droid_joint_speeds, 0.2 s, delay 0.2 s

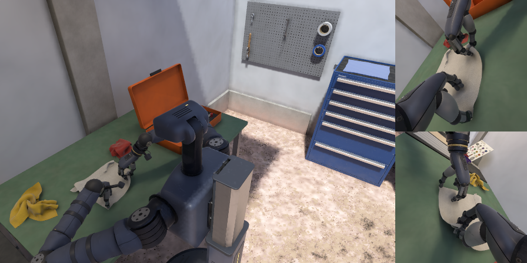R joints 79 44 -85 116 72 -52 15, 479 -44 838, 3 6 -100, 50 86 6, 0, tips 16 41 122, 23 55 124, 6 53 123, -10 43 56, -22 42 51. L joints 68 51 -75 124 58 -63 31, 465 103 815, 0 0 -100, -73 68 0, 59, tips 15 -9 124, 24 -84 126, 6 -83 125, -10 -40 66, -22 -39 60. Torso joints 567. Base. Camera -342 559 1803, 45 -68 -58, -83 -55 1

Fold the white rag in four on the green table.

[0.00, 0.00, 0.00, 0.00, 0.00, 0.00, 0.00, 1.00, 0.000, 0.000, 0.000, 0.000, 0.000, 0.000, 0.000, 0.000, 0.000, 0.000, 0.000, 0.000, 0.000, 0.000, 0.000, 0.01, -0.04, 0.00, -0.03, 0.00, -0.01, 0.00, 0.52, 0.000, -0.005, 0.000, 0.000, 0.015, 0.000, 0.000, 0.015, 0.000, 0.000, 0.000, 0.000, 0.000, 0.000, 0.000, 0.000, 0.000, 0.000, 0.00]
